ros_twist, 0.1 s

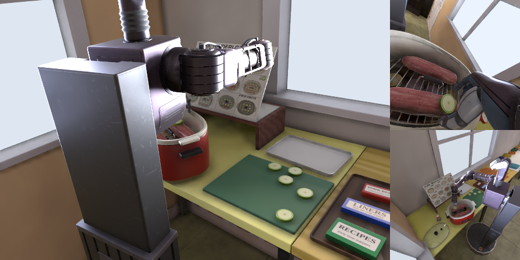R 388 145 187, 0 0 -100, -56 83 0, 39, tips 13 4 104, 12 75 105, 5 36 63, -8 34 56, -18 33 49. Base. Camera -515 -519 628, 75 50 -43, 52 -85 -8

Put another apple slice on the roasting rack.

twist: {linear: {x: -0.009, y: -0.221, z: 0.052}, angular: {x: 0.01, y: -0.01, z: -0.17}}
gripper: {position: 0.040}
thumb: {thumb_x: 0.000, thumb_y: 0.000, thumb_z: 0.000}
index: {index_x: 0.000, index_y: 0.000, index_z: 0.000}
middle: {middle_x: 0.000, middle_y: 0.000, middle_z: 0.000}
ring: {ring_x: 0.000, ring_y: 0.000, ring_z: 0.000}
little: {little_x: 0.000, little_y: 0.000, little_z: 0.000}
cmd_vel: {linear: {x: 0.000, y: 0.000}, angular: {z: 0.00}}
